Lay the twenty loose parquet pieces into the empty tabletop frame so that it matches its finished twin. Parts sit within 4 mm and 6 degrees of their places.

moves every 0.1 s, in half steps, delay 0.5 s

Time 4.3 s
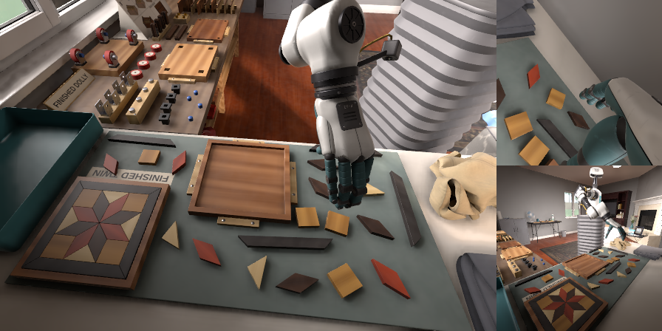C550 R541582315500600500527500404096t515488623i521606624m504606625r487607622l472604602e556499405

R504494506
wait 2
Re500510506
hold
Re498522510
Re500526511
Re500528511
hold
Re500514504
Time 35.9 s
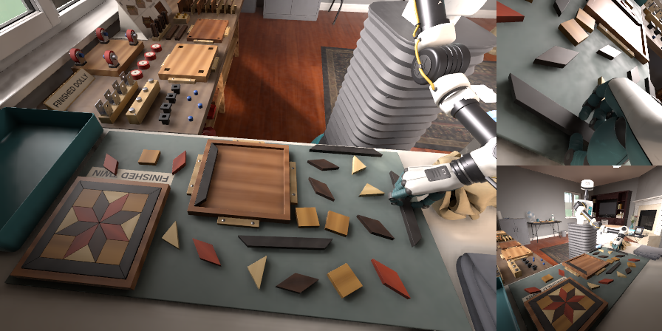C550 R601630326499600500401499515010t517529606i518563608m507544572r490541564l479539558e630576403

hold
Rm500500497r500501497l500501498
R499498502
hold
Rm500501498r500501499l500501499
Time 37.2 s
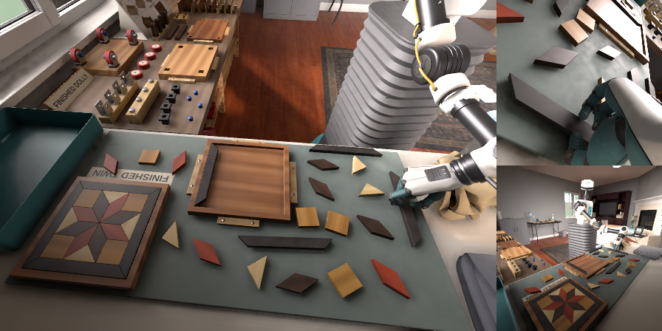C550 R601630326499600500401499515010t518529607i518563608m507545563r490542557l478541552e630576403

R465494522500416500500
R464496524500412500500
R463496526499410502500
R462496528499410502500
R461496527500410500500
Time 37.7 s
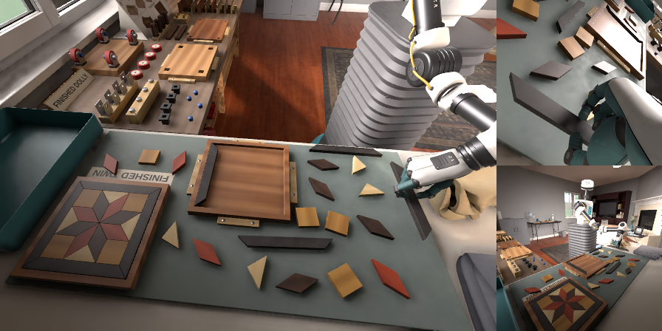C550 R599620327500600500400500499010t518529607i518563608m507545563r490542556l478542551e629581407

R461494527500410500500
R460494529500410500500
R459496530500410500500
R458496532500410500500
R457496534501412498500
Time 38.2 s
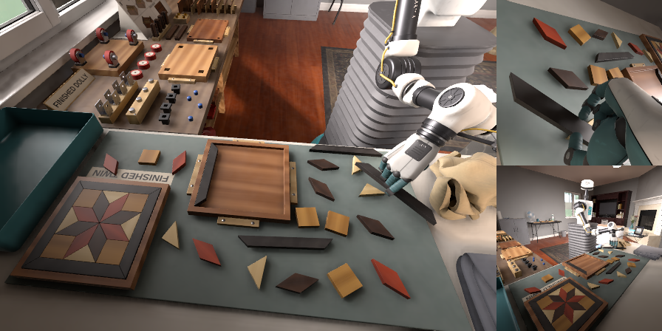C550 R590620333500600500430500429010t518529607i518563608m507545563r490542556l478542551e613596428

R457496536501414498500
R454496537501416498500
R454496537501418498500
R451496538501420498500
R451496540499422497500
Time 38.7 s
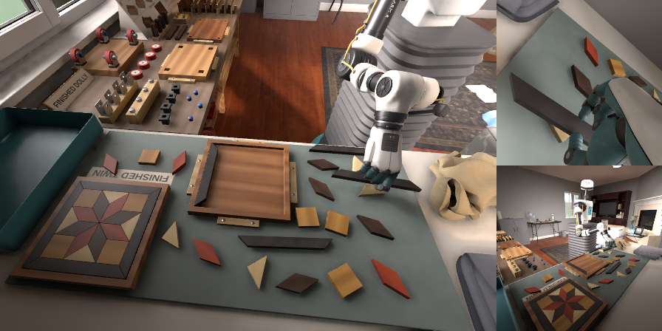C550 R580620340499600500496500400010t518529607i518563608m507545563r490542556l478542551e582593441

R447496543500422500500
R445496548500422500500
R441494553500420500500
R433494565501418498500
R428494574501418498500
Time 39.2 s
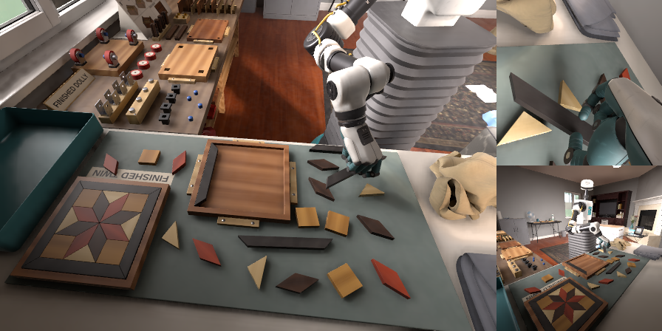C550 R569620348499600500560501420010t518529607i518563608m507545563r490542556l478542551e559577445

R433496572502432501500
R444496561502450501500
R468496541502472501500
R488496519
hold
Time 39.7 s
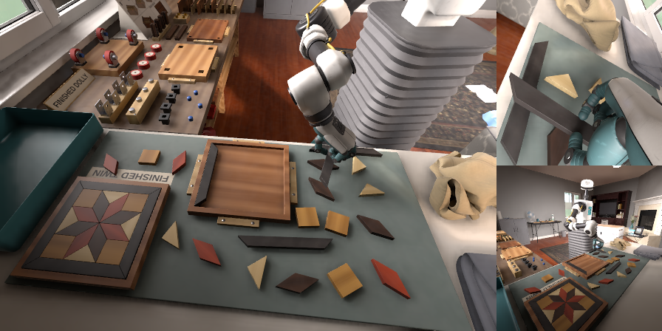C550 R557620359499600499594500466010t518529607i518563608m507545563r490542556l478542551e554569441

hold
B501499500
B505493500
B514482501
B524470501
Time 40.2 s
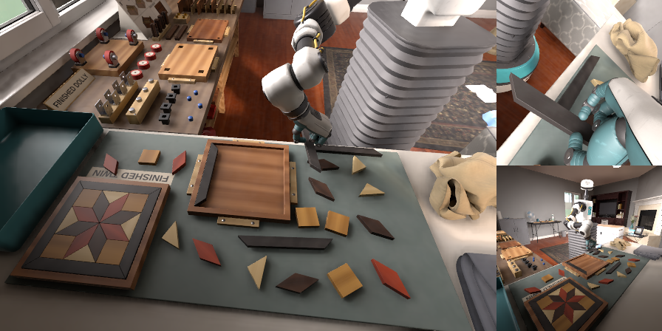C550 R546620370500600500600500502010t518529607i518563608m507545563r490542556l478542551e552566439

B532460502
B536455502
B536455502
B532460502
B524470502
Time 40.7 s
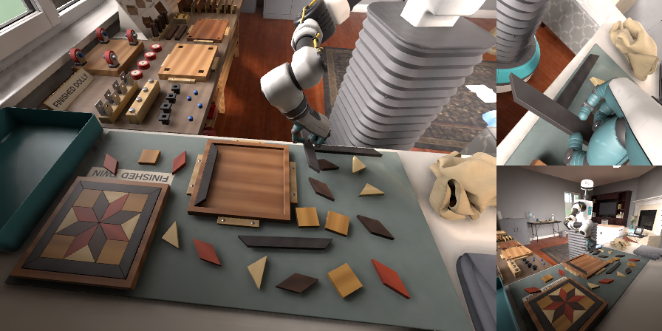C550 R542619367499600499600501502010t518529607i518563608m507545563r490542556l478542551e546566433

B514483501
hold
hold
hold
hold
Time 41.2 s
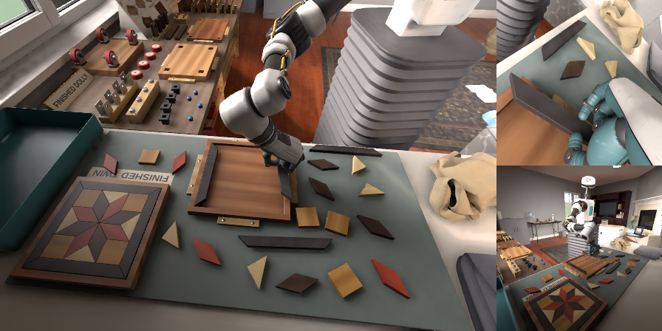C550 R521620346500600500600500503010t518529607i518563608m507545563r490542556l478542551e526566415

hold
hold
hold
hold
hold
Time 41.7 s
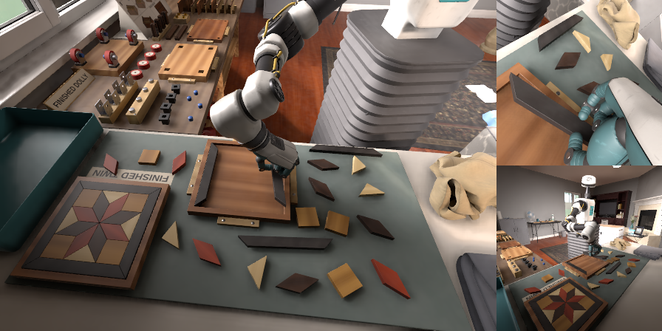C550 R520619345500600500600500503010t518529607i518563608m507545563r490542556l478542551e525566413

hold
hold
R499514502502498501500
R499530502504498500500
R501534503504498500500
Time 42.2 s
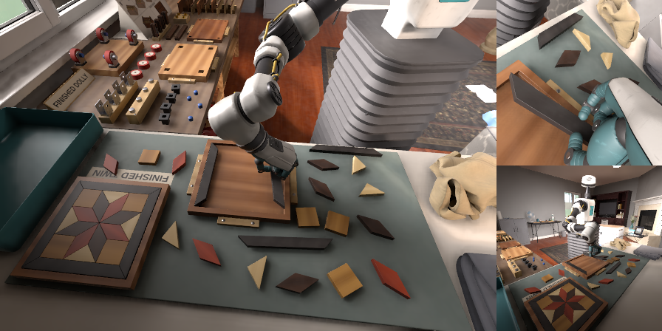C550 R520620344500600500600500503010t518529607i518563608m507545563r490542556l478542551e525566413

R503522503
R507510503499506502500
R514502504499514502500
R518496503500518500500
R521494502500518500500
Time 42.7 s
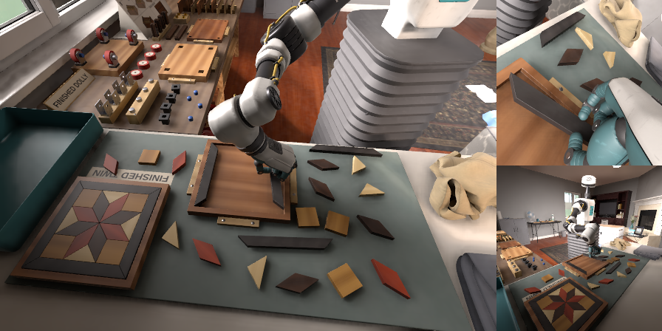C550 R519623344500600501600500504010t518529607i518563608m507545563r490542556l478542551e527567411

R519496501500514500500
R514498502
hold
hold
hold
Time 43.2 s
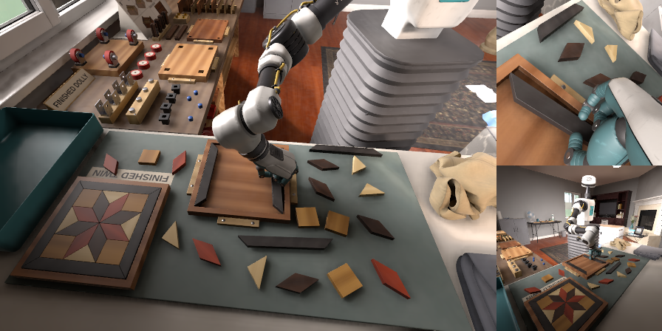C550 R521626345500600503600500496010t518529607i518563608m507545563r490542556l478542551e527569414

Rt500504498i501494497
Rt500499500i500499500
Rt500498500i500502500
Rt500496501i500504500
Rt500497500i500505500m500500501r500500501l500500501
Ri499503500m500499505r500500503l501498503
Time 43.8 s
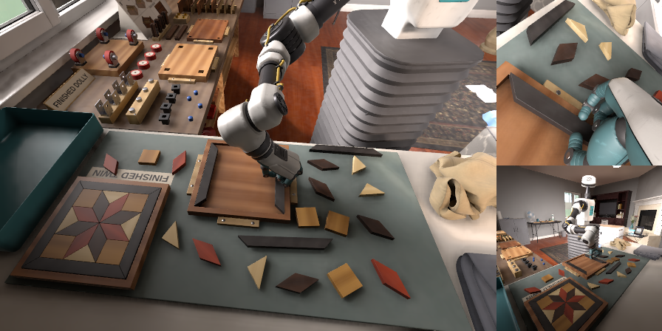C550 R523627345500600503600500491010t518529607i518563608m507545563r490542556l478542551e526569416

R501498503t499500499m500500506r500499503l501497504
Rm500500506r500498507l500499503
R503492503m500500506l500500502
R504482502r500500504l500500502
R510474496500506500500t499495500i499505499m500499503r500500502
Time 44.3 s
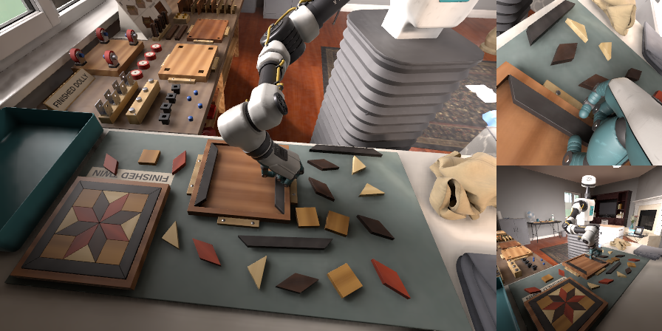C550 R523627345500600503600500491015t518526607i518568608m507545564r490542557l478542552e526569416

R522470483498516499500m500499502r500500502l500500502
R544474467498532499500
R570482452500550500500i500502500l501500502
R588492446500562500500
R594496453499566502500
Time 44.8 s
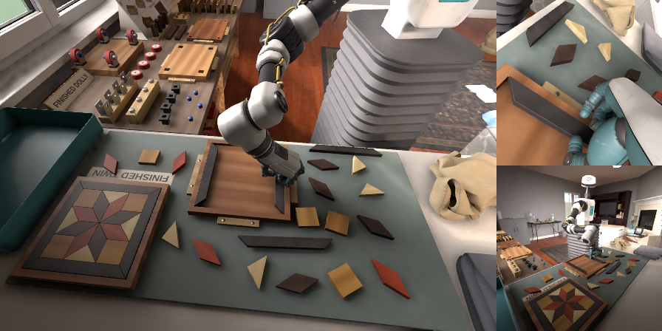C550 R524625344500600503600500490016t517525606i517569608m507544573r490541564l478540556e525568416

R592498463497564501500l500499501
R593498476497562501500
R592498487497562501500
R593496496497562501500
R595496505498562499500
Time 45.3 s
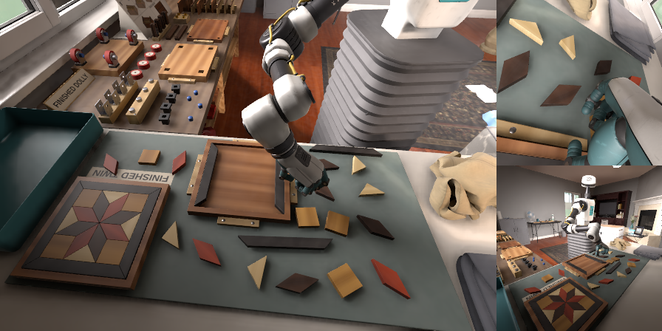C550 R537622335501600503591500458022t516521606i517573607m507543574r490540566l479540558e526570419

R592496513498562499500
R591498521499560502500
R590496529499560502500
R579504533499552502500
R562520533501540503500
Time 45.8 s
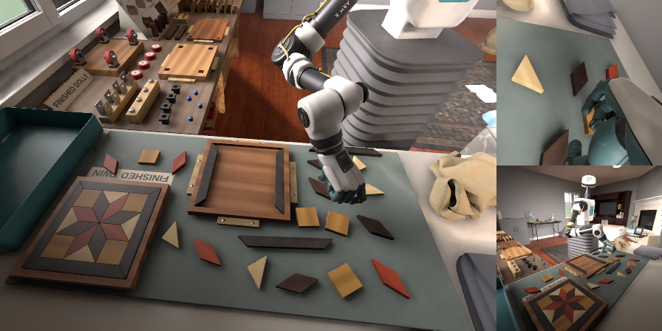C550 R561622330501600501554500416022t516521606i517573607m507543574r490540566l478539559e540587427

R540528523501526503500
R521518513
hold
R500498500
hold
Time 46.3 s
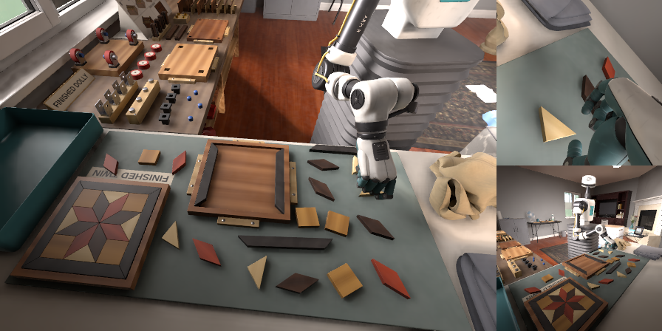C550 R579622335501600499516499401022t516521606i517573607m507543574r490540566l478539559e571602432

hold
hold
hold
R504496500
hold
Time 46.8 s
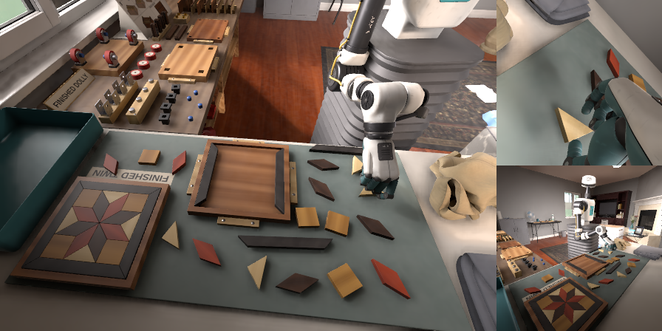C550 R582626337500600500507500400022t516521606i517573607m507543574r490540566l478539559e585605436

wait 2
R499508502500502500500
R498518504
R500526504502502501500
R501520503
R502512501
hold
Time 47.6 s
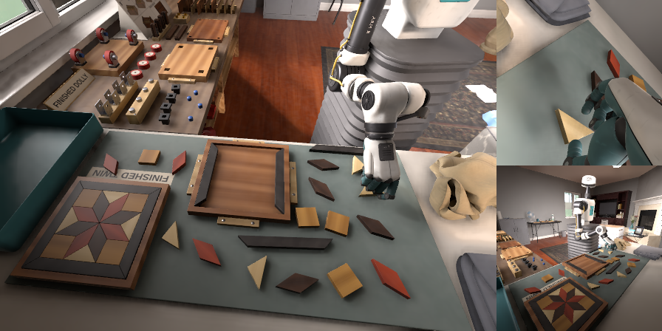C550 R583626337500600500508500400022t516521606i517573607m507543574r490540566l478539559e586605435

hold
R501498503t501505500i500495500
hold
hold
Rt500499500i500499500
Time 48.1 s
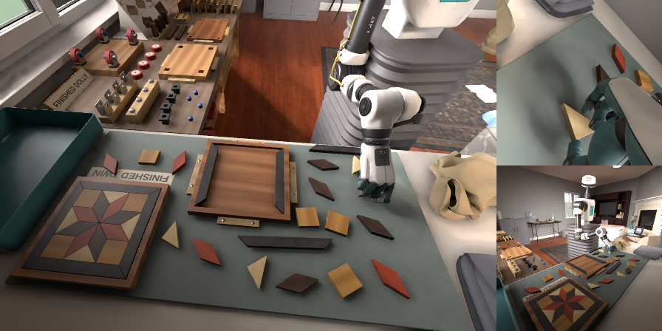C550 R582630337500600501506501400022t516521606i517573607m507543574r490540566l478539559e586605437

Rt500502499i501497499m500500499r500500499l501500499
Rt500505498i501494498m500500497r500500497l501501497
Rt500507497i501493497
Rt501508498i501492498m500500497r500500497l501501497
Ri501492497m500500497r500500497l501501498
Rm500500497l500500498
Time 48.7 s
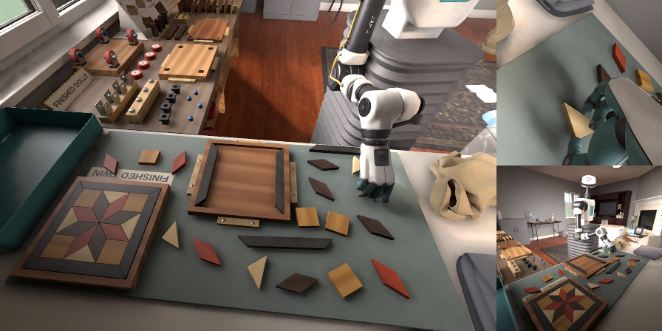C550 R582631337500600500507500400018t517523607i517570608m507543574r490540566l478539559e586605437

Rm500500497r500500497l500500498
Rm500500497l500500498
R502488501m500500497r500501497l500501498
R502472501
R493452497500496500500t500508497m500500497r500501498l500501498
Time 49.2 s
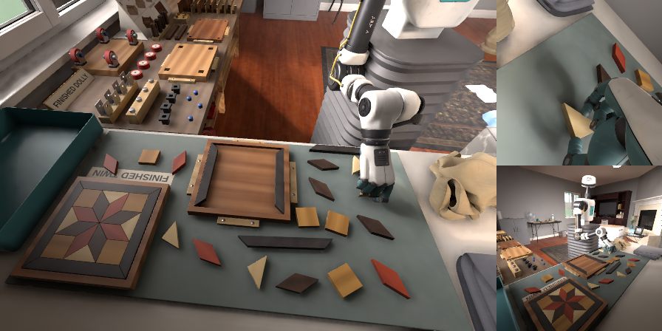C550 R582631337500600500507500400017t517524607i517569608m507543570r490540561l479540555e586605437

R479438489500488500500
R457444480498474499500
R435468473498462499500m500502499r500501499
R418488472500452500500
R409496475500446500500
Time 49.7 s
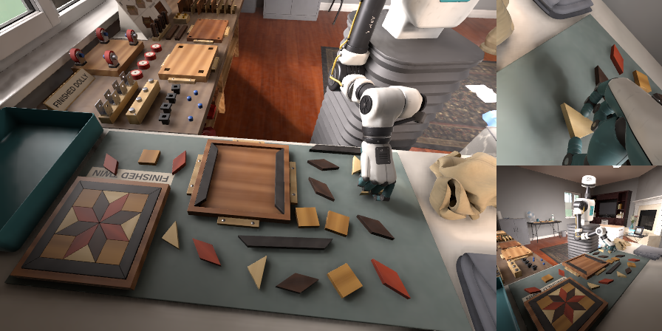C550 R582627337500600501507501400017t517524607i517569608m507543565r490541558l478541552e585605435

R404496481500442500500
R398496490500440500500
R397496498498438499500
R397496507499440497500
R402496515499440497500
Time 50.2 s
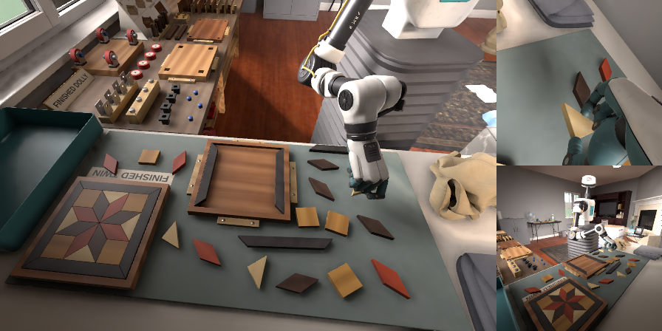C550 R567620332499600500537501407018t517524607i517569608m507545563r490542556l478541551e550594429

R404494527501440498500
R404494538500438500500
R403494550498436499500
R406500558498436499500
R423510554500446500500
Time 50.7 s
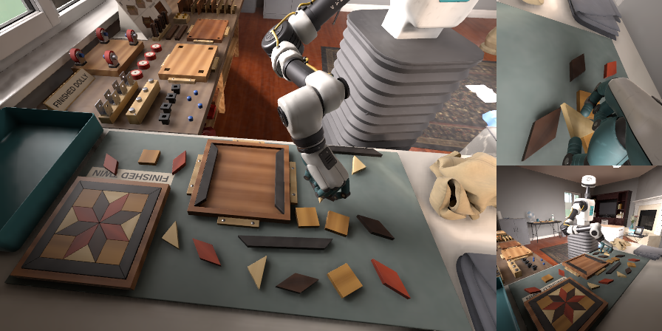C550 R542620331500600500577501436018t517524607i517569608m507545563r490542556l478541551e526571424

R445518544500460500500
R474514526
R493504512502492501500
hold
hold
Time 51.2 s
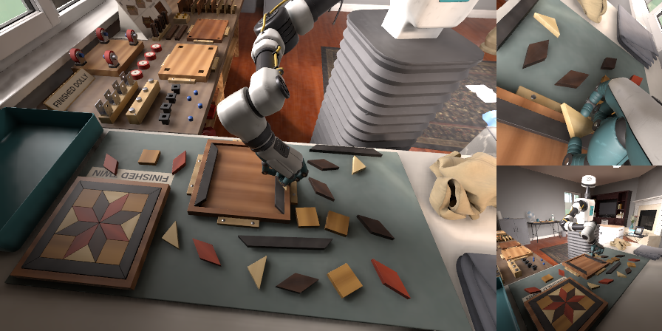C550 R520621342500600499598500480018t517524607i517569608m507545563r490542556l478541551e522564418

R498502504499502502500
R498508506497502503500
R498512506497502503500
R500512504497502501500
R506508502
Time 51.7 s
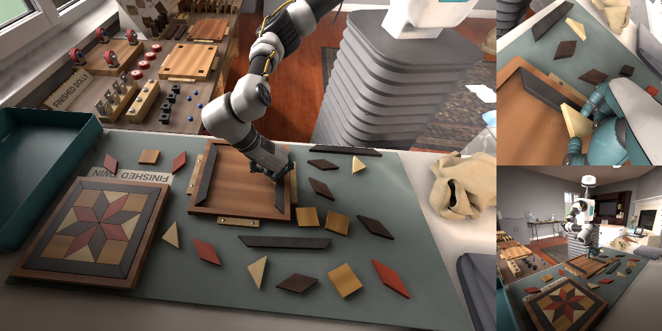C550 R516623345501600500599499490018t517524607i517569608m507545563r490542556l478541551e523564416

R508504501
hold
hold
hold
Rt500504499i501496499
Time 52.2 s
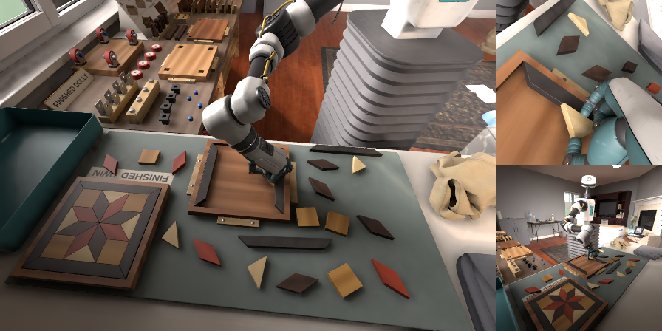C550 R515626346500600499599500488018t517524607i517569608m507545563r490542556l478541551e523565417

Rt501500500i500499500
Rt500498500i500502500
Rt499496500i499504500
Rt499497500
hold
R501492503
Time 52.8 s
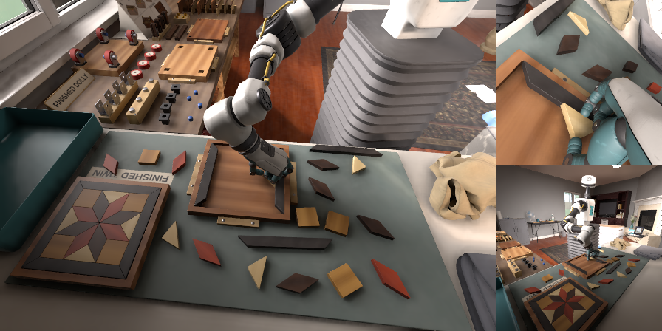C550 R516626346500600498599500488018t517524607i517569607m507545563r490542556l478541551e523565417

R501484503
R504476495500506500500t501506499i501496500m499498512r500498510l501498509
R504470484500516500500
R508474464500536500500i500496500
R511484442500556500500t500501500i500499500m500501502r500500502l500500502
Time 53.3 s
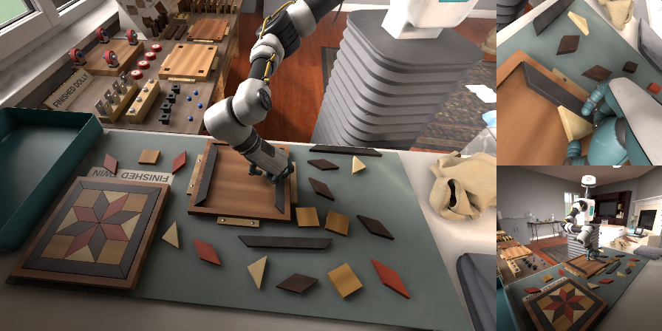C550 R516626346500600498599500488023t516520607i517572607m507545563r490542556l478541551e523565417

R513494427500572500500t500501500i500499500
R514496421500578500500t499499500i500497500
R514496421500580500500t500501500i500499500
R514496419498578499500t500502499i500497499l500500499
R516496422498576499500t500501500i500501500l500499500
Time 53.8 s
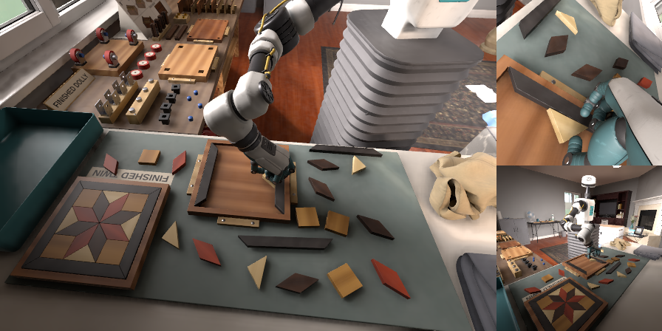C550 R517622341499600499596500473015t517526606i517568607m506543574r490540566l479539560e522564418

R515496424497576501500
R515496424499576502500t500499501
R513496423499576502500
R512502429500570500500l500501500
R511514444500558500500
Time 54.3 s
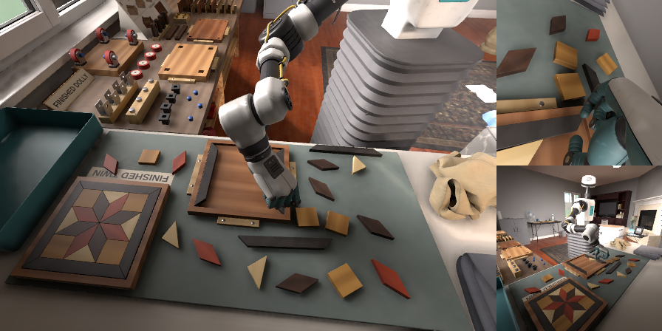C550 R519622324500600500567501426014t517527606i517567607m506544574r490540566l479539559e526569416

R508518464499538502500
R504510484499518502500
hold
hold
hold
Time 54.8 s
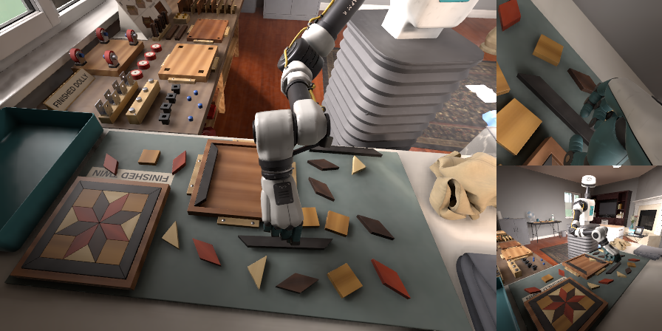C550 R522622306501600500513500401014t517527606i517568607m506544574r490540566l479539560e540579406

R503512503499500502500
R503526503
R503532503
R501524503
hold
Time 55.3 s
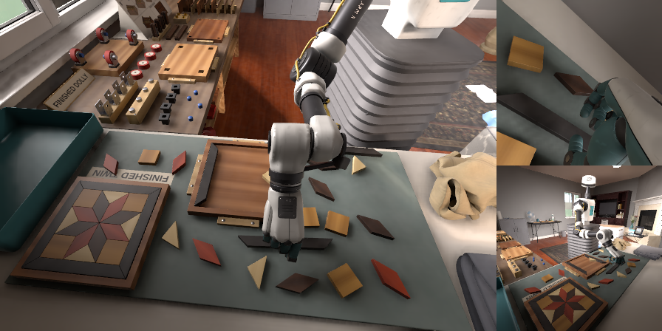C550 R522624301501600500496500400014t517527607i517568607m506544574r490540566l478539560e546581401

R501502503
Rt500499500
Rt500505500i500495500
hold
hold
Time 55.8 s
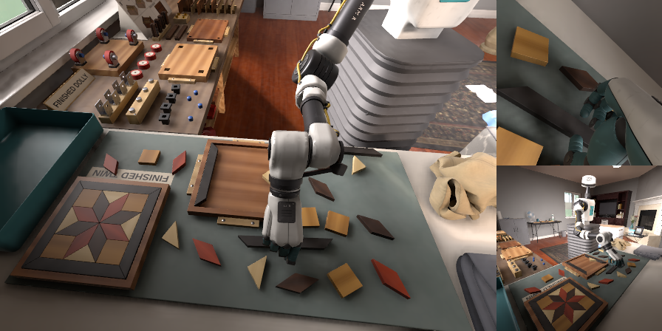C550 R523630301500600500496500400014t517527606i517568607m506544574r490540566l478539560e548582401

Rt500498500i500499500
Rt501501498i501496498m500500499r500500499l501500499
Rt501505497i501493497m500500497r500500497l501500497
Rt501508496i502492496
Rm500500497r500500497
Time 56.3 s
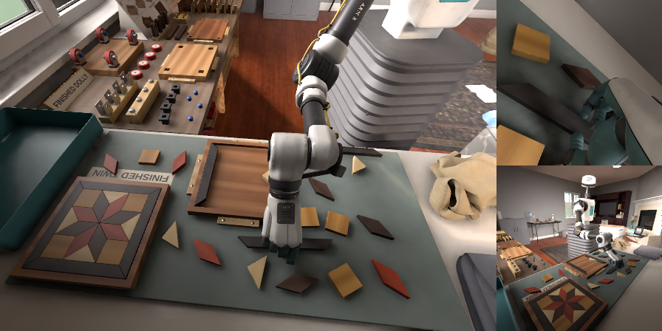C550 R522631301500600500496500400009t517530607i517565608m506544574r490540566l478539560e548583401

Rt501510496i502491496m500500497r500500497l500500498
Rm500500497l500500498
Rm500500497r500500497l500500498
Rm500500497r500500497l501501498
hold
R502494501m500500497r500501498l500501498
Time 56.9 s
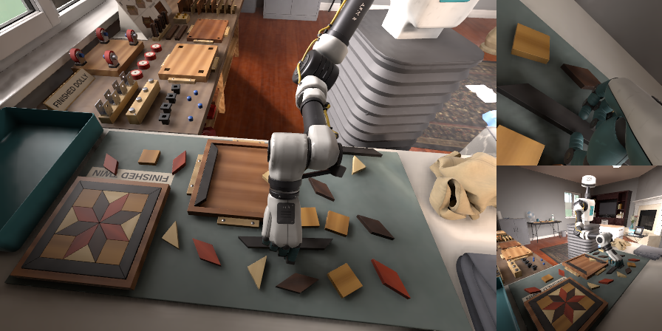C550 R522631301500600500496500400009t518530606i518564607m506544570r490540563l479539557e548583401

R502478501
R501460503
R490442509500496500500m500501498r499501499l500501498
R477440519500490500500
R457454530500480500500
